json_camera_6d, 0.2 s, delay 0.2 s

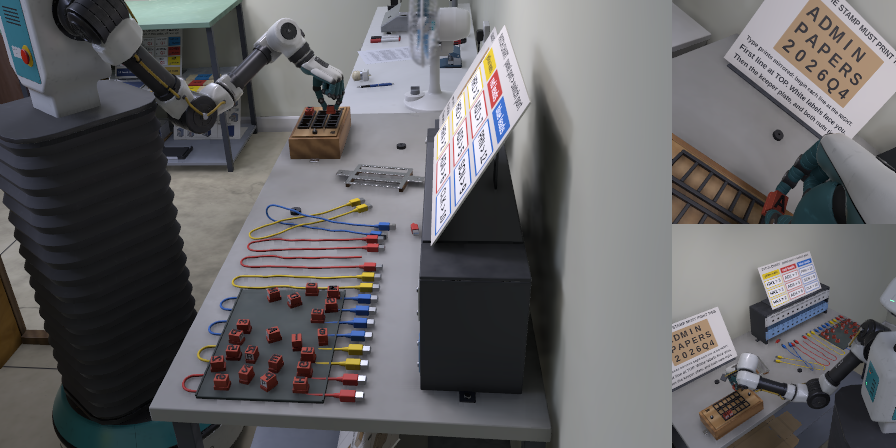R -14 -318 1845, 7 88 48, 99 0 -16, 7, tips 15 31 124, 15 61 125, 7 45 62, -10 43 56, -22 42 50. Base. Camera 1570, -7 -87 -48
{"arm": {"position": [-0.014, -0.318, 1.845], "rotation": [0.138, -0.482, 0.865, 0.988, 0.003, -0.156], "gripper": 0.007, "thumb": [0.015, 0.031, 0.124], "index": [0.015, 0.061, 0.125], "middle": [0.007, 0.045, 0.062], "ring": [-0.010, 0.043, 0.056], "little": [-0.022, 0.042, 0.050]}, "base": [0.000, 0.000, 0.000]}

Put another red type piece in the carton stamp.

{"arm": {"position": [-0.013, -0.316, 1.841], "rotation": [0.138, -0.489, 0.861, 0.988, 0.010, -0.153], "gripper": 0.000, "thumb": [0.016, 0.040, 0.122], "index": [0.017, 0.053, 0.123], "middle": [0.007, 0.045, 0.062], "ring": [-0.010, 0.042, 0.056], "little": [-0.021, 0.041, 0.051]}, "base": [-0.001, 0.000, 0.000]}
